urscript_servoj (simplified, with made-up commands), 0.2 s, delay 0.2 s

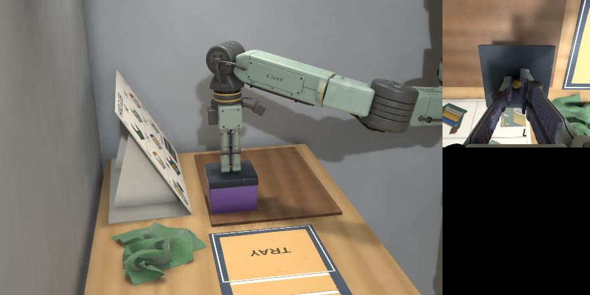R joints -49 101 80 77 81 102 143, 805 91 111, 0 0 -100, -11 99 0, 12. Torso joints 583. Base. Camera 835 1383 620, -1 -94 -34, -100 2 -4
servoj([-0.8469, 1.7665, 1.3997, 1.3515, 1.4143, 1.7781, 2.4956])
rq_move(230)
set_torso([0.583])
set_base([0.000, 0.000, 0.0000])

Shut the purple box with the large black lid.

rq_move(202)
